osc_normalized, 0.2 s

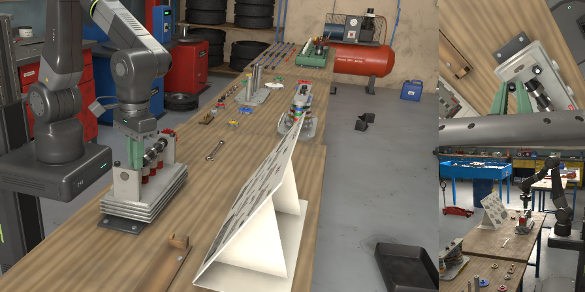R 432 -212 983, 0 -1 -100, -86 50 0, 12. Base. Camera 840 -980 1400, -24 89 -40, 96 28 5

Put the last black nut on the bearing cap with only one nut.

[0.000, 0.000, 0.000, 0.000, 0.002, -0.658, 0.99, 0.000, 0.000, 0.000]
